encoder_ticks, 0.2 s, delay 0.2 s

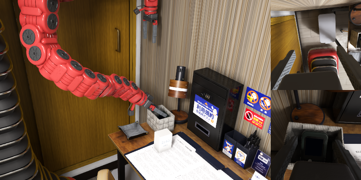R joints -38 -5 27 20 9 -11 64, 603 -224 100, 75 -5 -66, -6 -100 0, 70. L joints 11 31 -15 2 2 -34 19, 706 51 386, 0 0 -100, 0 -100 0, 80. Torso joints 846. Camera -80 -1145 810, 45 77 -46, 87 -50 1
1612,1990,2352,2274,2154,1919,2779,70,2177,2404,1875,2070,2072,1664,2269,80,846

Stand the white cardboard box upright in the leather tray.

1804,1976,2454,2321,2473,1889,2624,67,2176,2404,1875,2070,2071,1665,2269,80,846
